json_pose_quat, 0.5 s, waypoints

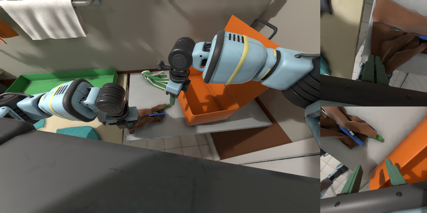R 483 -7 919, 1 -1 -100, 95 -30 1, 50. L 345 183 845, 0 0 -100, 29 -96 0, 2. Base. Head 9 57. Camera 179 11 1307, 53 9 -84, 16 -99 0
{"right": {"position": [0.483, -0.007, 0.919], "rotation": [0.007, 0.805, 0.593, 0.001], "gripper": 0.050}, "left": {"position": [0.345, 0.183, 0.845], "rotation": [0.001, 0.989, 0.147, 0.001], "gripper": 0.002}, "base": [0.000, 0.000, 0.000], "head": [0.162, 0.999]}

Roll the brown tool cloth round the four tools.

{"right": {"position": [0.484, -0.007, 0.919]}, "left": {"position": [0.321, 0.176, 0.814], "rotation": [0.001, 0.989, 0.146, 0.001], "gripper": 0.001}, "head": [0.161, 0.999]}
